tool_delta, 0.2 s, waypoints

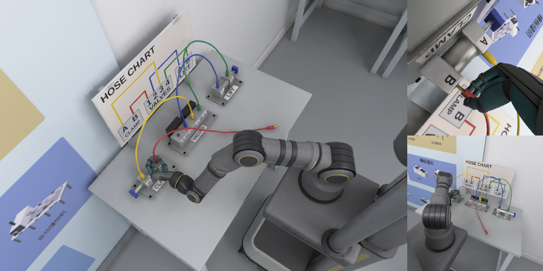R -259 1061 522, -35 2 94, -93 -7 -35, 8, tips 12 26 105, 19 47 105, 4 47 105. Base. Camera 1152, -6 86 50, 100 7 0

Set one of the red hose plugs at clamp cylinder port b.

R504500500500500500492t502521493i498488495m501492496 B500500500
